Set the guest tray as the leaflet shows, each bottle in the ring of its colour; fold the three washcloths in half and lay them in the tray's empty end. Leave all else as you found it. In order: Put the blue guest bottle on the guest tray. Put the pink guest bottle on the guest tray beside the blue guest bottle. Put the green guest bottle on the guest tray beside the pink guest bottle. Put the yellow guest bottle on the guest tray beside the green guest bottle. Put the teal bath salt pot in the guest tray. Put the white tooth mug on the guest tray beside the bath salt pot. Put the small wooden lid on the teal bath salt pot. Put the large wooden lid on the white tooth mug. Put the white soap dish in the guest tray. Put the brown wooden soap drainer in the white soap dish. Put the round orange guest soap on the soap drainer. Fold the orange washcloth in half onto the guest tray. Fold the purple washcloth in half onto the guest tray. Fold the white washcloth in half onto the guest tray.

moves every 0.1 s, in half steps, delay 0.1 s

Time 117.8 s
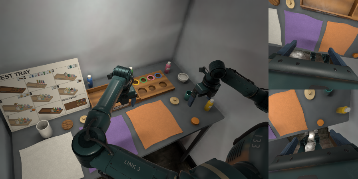C548 R594674389500600501592500540110e661649372 L495674371499600499591501541110e479616299

hold
L499504490
L495510476
L490516457
L487522444
L485526434
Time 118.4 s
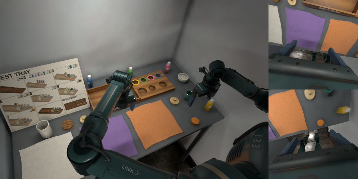C548 R594674389500600501592500540110e661649372 L494676366499600499591501541110e477617294

L485528426
L486528425
L485528426
L483528425
L483530425501500498500
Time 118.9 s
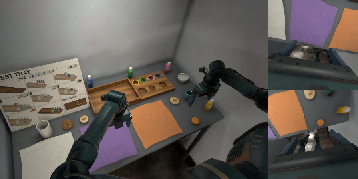C548 R594674389500600501592500540110e661649372 L491683348499600500591501541110e471618277

L485530426
L485528426
L486526429
L486524436
L490520450
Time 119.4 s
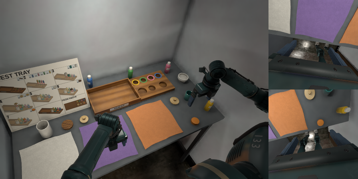C548 R594674389500600501592500540110e661649372 L486691327500600500591500541110e470616258

L493514464
L496508479
hold
hold
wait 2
L503500502501498498500
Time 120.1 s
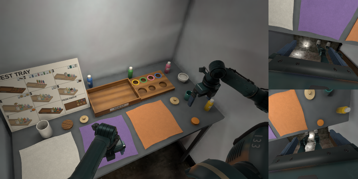C548 R594674389500600501592500540110e661649372 L485694320500600500591500541110e470615251

L510500506502494497500
L517500510504488493500
L526498515506484490500
L534498517508480486500
L539496520507474483500
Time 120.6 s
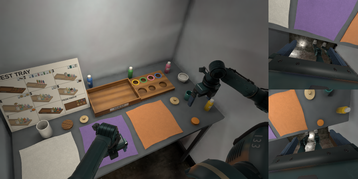C548 R594674389500600501592500540110e661649372 L489694322506600504587493549110e470615251

L546494524508470479500
L553492528510466476500
L559488530509460473500
L564484533506456469500
L568478535503454463500
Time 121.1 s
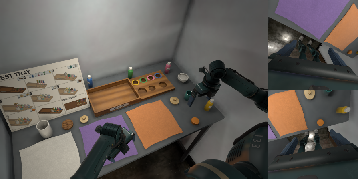C548 R594674389500600501592500540110e661649372 L503692330523596516564473572110e470616252

L571474537502450457500
L572468540498446455500e498498508
L575462539494442450500e500504512
L574454541490440446500e500508507
L574450541487440439500e500508507
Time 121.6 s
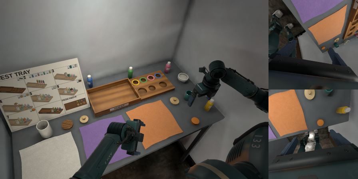C548 R594674389500600501592500540110e661649372 L522684340547582532509459591110e470618255

L568442542484440435500e501510505
L565438540477440431500e501512505
L561434538471440427500
L554432538468440424500
L545430538464442419500
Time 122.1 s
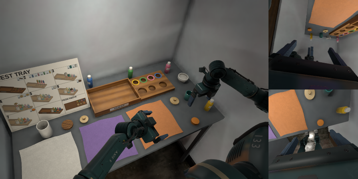C548 R594674389500600501592500540110e661649372 L539668351566555551442493581110e470621257

L536430537461446415500
L529430538459450411500
L521432535456452409500e503518506
L510436534454454408500e504518505
L503442530453458406500
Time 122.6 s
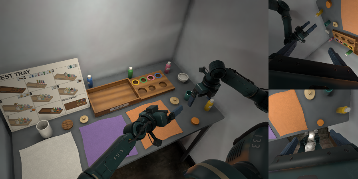C548 R594674389500600501592500540110e661649372 L546650361567524570437569537110e471624259

L496448530453462406500
L491456527453464406500
L485462526455466407500e503514506
L482470522458470406500e503514506
L479476520459472407500
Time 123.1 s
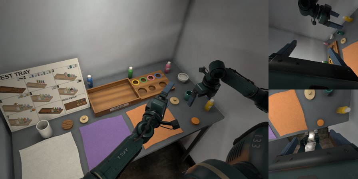C548 R594674389500600501592500540110e661649372 L544638368551504586511599488110e472628260

L477486516460472410500
L476494514461474412500e504512505
L475500511463474416500e503508506
L474504508467476421500e503508506
L477510503470476425500e503512502
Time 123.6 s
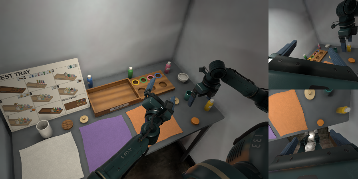C548 R594674389500600501592500540110e661649372 L538635372530503595581552473110e473631262

L478512501472476428500e504510505
L481514501474478434500e504510505
L485518498478480439500e503510502
L486518496479480444500e503508502
L487518495483480450500e503508502
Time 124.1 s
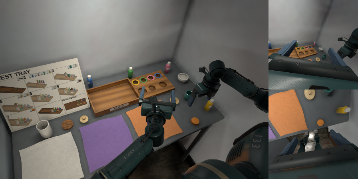C548 R594674389500600501592500540110e661649372 L533639372514511598599489487110e474634263

L489516496483484458500e503508502
L491516495486486464500e502506501
L493514496489486468500e501504503
L494512494492488474500
L496508495493492480500
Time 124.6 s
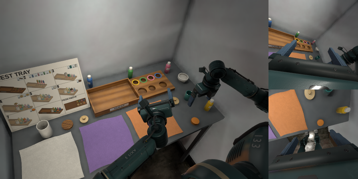C548 R594674389500600501592500540110e661649372 L531643370506520598590457503110e475635263

L498506496494494487500
L498504499497496494500
hold
hold
hold
Le504508498
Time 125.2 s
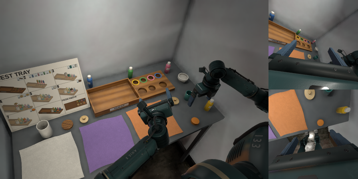C548 R594674389500600501592500540110e661649372 L530644370504523597585448509110e475636263

Le512530491
Le523550484
Le531558483
Le536560482
Le541562485
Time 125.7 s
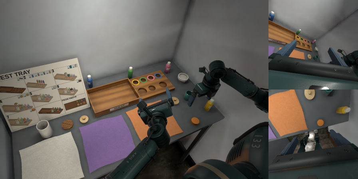C548 R594674389500600501592500540110e661649372 L530644370504523597585448509110e479645261

Le547562486
Le554564487
L498500499e560564489
Le566564490
Le573562494
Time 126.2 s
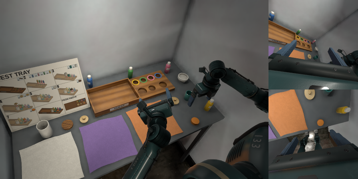C548 R594674389500600501592500540110e661649372 L530644370504523597585448509110e492661257

Le579558500
L500502500e586556504
Le593552508
Le578538509
hold
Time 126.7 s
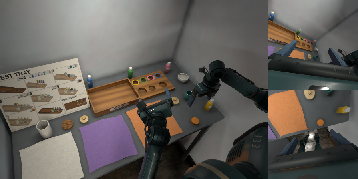C548 R594674389500600501592500540110e661649372 L530644370504523597585448509110e513676257

hold
L500500500498500499500
L500500500 B501502500
B504506500
B508511500
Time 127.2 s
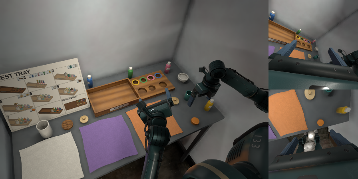C548 R594674389500600501592500540110e661649372 L530644370504524597585448509110e517678258

B512517500
B516522500
B519527500
B522530500
B523533500
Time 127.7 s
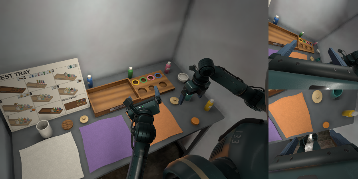C548 R583674391500600501592500540110e650649375 L519644372504523597585448509110e506678261

B525536501
B526538501
B527538500
B527537500
B526536500
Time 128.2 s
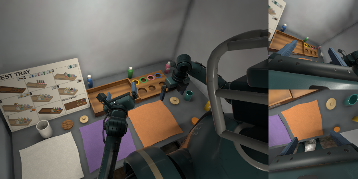C548 R558674396500600501592500540110e627649379 L493644377504524597585448509110e484678265

B525535500
B523533500
B520529500
B517525500
B514520500
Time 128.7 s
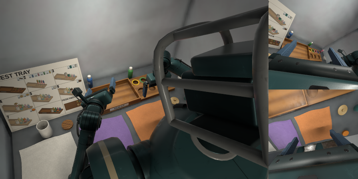C548 R537674400500600501592500540110e606649384 L473644381504524597585448509110e462678269

B511515501
B507510501
hold
hold
B500499502
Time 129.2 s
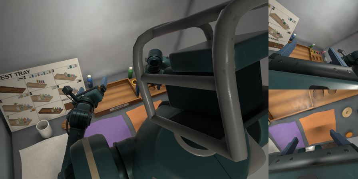C548 R530674401500600501592500540110e597649385 L466644382504523597585448509110e454678271

B500500504
B500500505
B500501506
B501500508
B500500510
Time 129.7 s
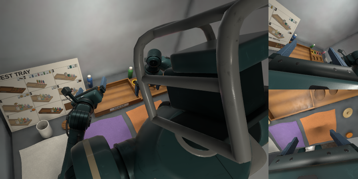C548 R528674401500600501591500542110e596649386 L464644381502523597585448511110e454678269

B500500512
B500500513
B500500514
B500500514
B500500515
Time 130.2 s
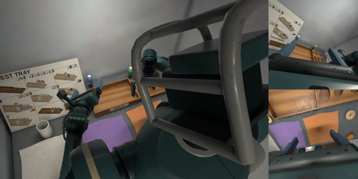C548 R524674401500600501589500545110e591649388 L461644378498523597584448514110e455678266

B500500516
B500500518
B500500518
B500500518
B500500518
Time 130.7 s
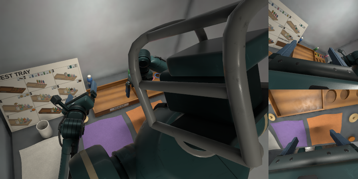C548 R517674399500600501586500551110e585649391 L455644373492523597583448519110e456678261

B500500518
B500500518
B500500518
B500500518
B500500518
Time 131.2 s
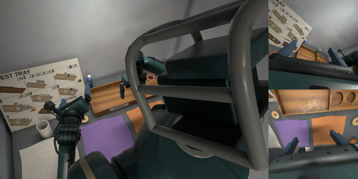C548 R509674397500600501582500557110e578649394 L449644367485523596581448525110e458678255

B500500517
B500500516
B500500515
B500500514
B500500512
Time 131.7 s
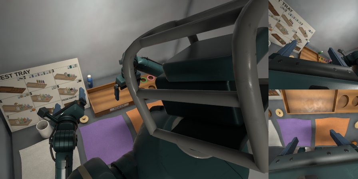C548 R502674395500600501579500562110e572649396 L445644361480523595580448530110e460678250

B500500511
B500500510
B500500509
B500500507
B500500506
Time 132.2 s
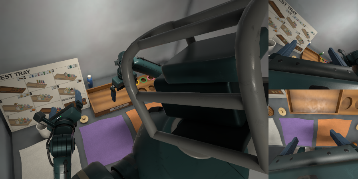C548 R498674394500600501576500565110e567649397 L442644357476523594579448533110e462678247

B500500504
hold
hold
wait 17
L500504500
R500498500e500500506 L500508500e500508500
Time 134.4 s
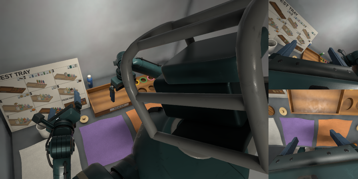C548 R497674393500600501576500565110e566649398 L441644357475523594578448534110e462678246

Re498500510 L500514500e499514501
Re498500513 L500518500e499520501
Re498500513 L500522500e499522501
Re498502515 L500526500e500528500
Re496502517 L500530500e500532500
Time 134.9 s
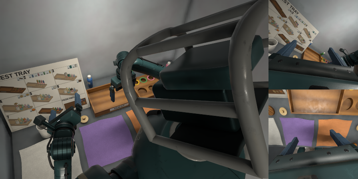C548 R497674393500600501576500565110e566649400 L441648357475524594578448534110e462681246

Re496500517 L500534500e499536501
Re498500518 L500538500e499538501
Re496502517 L500540500e499542501
Re495502515 L500542500e500544500
Re495502515 L500544500e500544500
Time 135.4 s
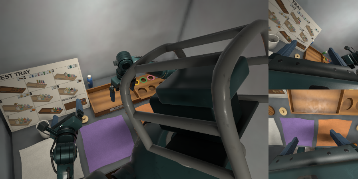C548 R497674393499600501576500565110e565649404 L441658357475523594578448534110e462691246

R501498501e497500514 L500544500e501544499
Re497500514 L500546500e501544499
Re497500511 L500546500e501544499
Re495502510 L500546500e501544499
R500500500e497502508 L500544500e500542500
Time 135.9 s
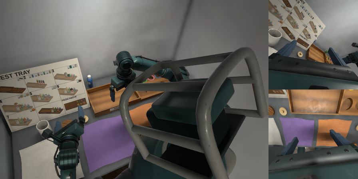C548 R497674394500600501576500565110e564650408 L441668357475523594578448534110e463702246

Re495502507 L500542500e500542500
Re497502506 L500540500e499542501
Re496504504 L500536500e496542504
Re496504504 L500532500e497538503
R500502500e497502503 L500528500e499532501
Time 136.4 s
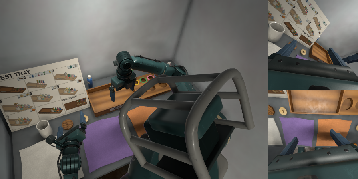C548 R497674393499600501576500565110e563651410 L441680357475523594578448534110e463714246

Re499502501 L500524500e500526500
Re499502501 L500522500e500520500
L500516500e501516499
L500512500e501510499
Le500506500
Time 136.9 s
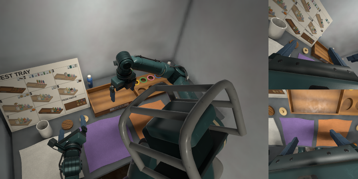C548 R497674394499600501576500565110e563651410 L441686357475523594578448534110e462720246

hold
hold
hold
B500500505
L500502500 B500500519
B500500537
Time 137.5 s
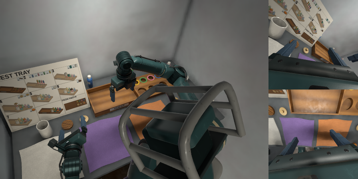C548 R497674393499600500576500565110e562652410 L441687356475523594578448534110e462721246

B500500553
B500500562
B500500565
B500500562
B500500552
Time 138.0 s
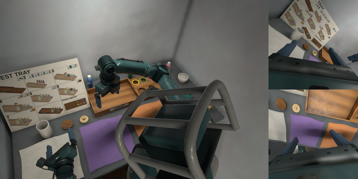C548 R478674383499600500562500578110e539652412 L430687337458524588571448548110e471721232

B500500536
B500500517
hold
hold
hold
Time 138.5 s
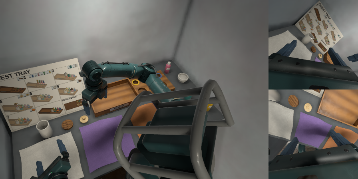C548 R467674376499600500553500585110e525652411 L425687324448523582565448555110e478721225

hold
E499500
E486500
E459500
E425500
E395499
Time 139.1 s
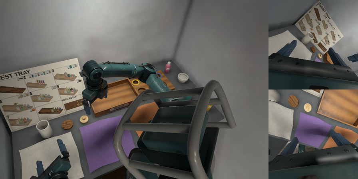C548 R468674376499600500553500585110e525652411 L425687324449523582565448555110e478721225

E379499
E382499
E404500
E440500
hold
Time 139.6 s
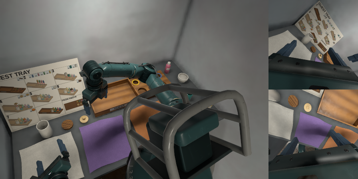C548 R468674376499600500553500585110e525652411 L425687324449523582565448555110e478721225

hold
hold
hold
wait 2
R500504520501500503460e516488509
R502508540504500506460e536480518 Le500500500
